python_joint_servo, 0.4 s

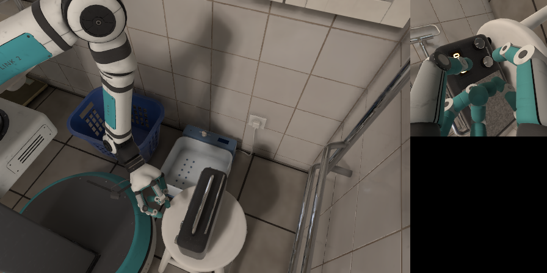R joints 47 65 130 63 -62 -101, 149 -383 567, -39 -74 -55, 90 -20 -38, 37, tips 0 -28 146, 43 -14 147, 17 23 147, 13 -18 90, 14 5 117. Torso joints 527. Camera -61 -602 1376, 51 21 -83, 38 -93 0
arm.servo_j([0.815, 1.135, 2.262, 1.104, -1.086, -1.764])
arm.gripper.move(0.037)
arm.move_thumb(0.000, -0.028, 0.146)
arm.move_index(0.043, -0.014, 0.147)
arm.move_middle(0.017, 0.023, 0.147)
arm.move_ring(0.013, -0.018, 0.090)
arm.move_little(0.014, 0.005, 0.117)
torso.move(0.527)

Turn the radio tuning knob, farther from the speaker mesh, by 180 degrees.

arm.servo_j([0.942, 1.402, 2.069, 1.038, -1.321, -1.914])
arm.gripper.move(0.036)
arm.move_index(0.042, -0.014, 0.146)
arm.move_middle(0.016, 0.023, 0.146)
arm.move_ring(0.012, -0.017, 0.094)
arm.move_little(0.017, 0.006, 0.113)
